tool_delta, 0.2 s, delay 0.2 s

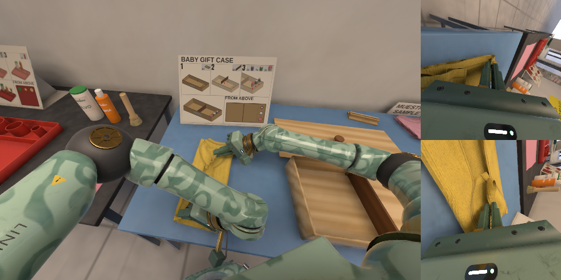R 29 462 348, -78 60 17, -58 -80 14, 4. L -78 471 130, -74 65 18, -63 -76 15, 5. Base. Head -18 48. Camera 496, 0 74 67, 100 0 0

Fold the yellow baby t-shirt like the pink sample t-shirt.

R500490492498500500502 L500500500500500500502 B500500500
